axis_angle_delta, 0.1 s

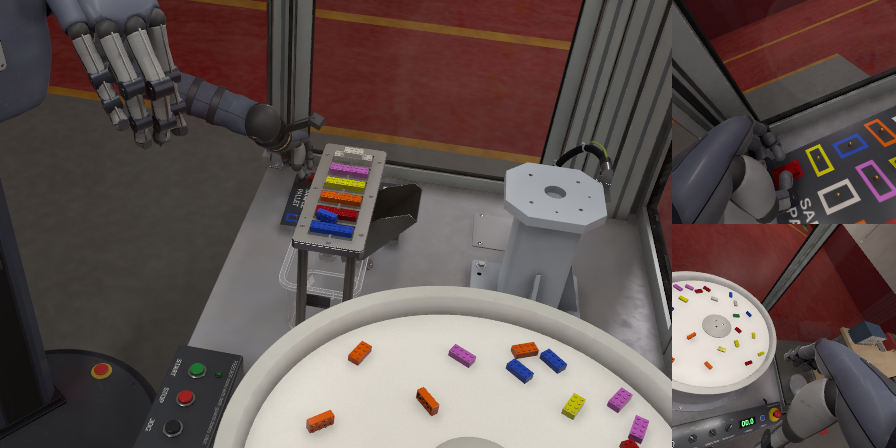R 610 -10 1381, 0 0 -100, 100 0 0, 96, tips 15 -12 123, 21 106 124, 4 106 125, -13 107 122, -28 104 102. L 124 642 748, 26 21 -94, 63 -78 0, 5, tips 17 -32 107, 18 -61 108, 6 -43 74, -10 -40 66, -22 -39 59. Base. Camera 1146 -297 1721, -55 56 -62, 68 73 6

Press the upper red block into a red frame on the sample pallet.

right position: 0.0 0.0 0.0
left position: 0.0 0.0 -0.1; rotation: 0.46 -0.88 -0.12 0.1; gripper: 0.2; thumb: 0.0 -0.1 0.0; index: 0.0 0.5 0.0; middle: 0.0 0.0 0.0; ring: 0.0 0.0 0.0; little: 0.0 0.0 0.0
base: 0.0 0.0 0.0
